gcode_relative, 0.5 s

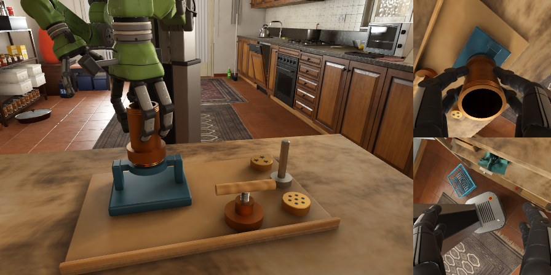R 267 -6 155, -18 43 -88, 89 -31 -33, 126, tips 18 -74 147, 18 74 147, -18 74 147, -18 -74 147. L 498 400 151, -3 -2 -100, -28 -96 3, 37, tips 19 24 145, 18 -29 146, -18 -33 147, -18 31 146. Base. Camera 848 722 328, -81 -44 -39, -48 88 0

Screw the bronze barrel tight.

T2 G91 G1 X-0.1 Y0.6 Z-2.8 A0.1 B-0.2 C3.1 S35.5
T2 M100 (thumb) -1.1 6.2 2.2
T2 M100 (index) 0.0 -1.7 0.9
T2 M100 (ring) 0.0 -0.6 1.2
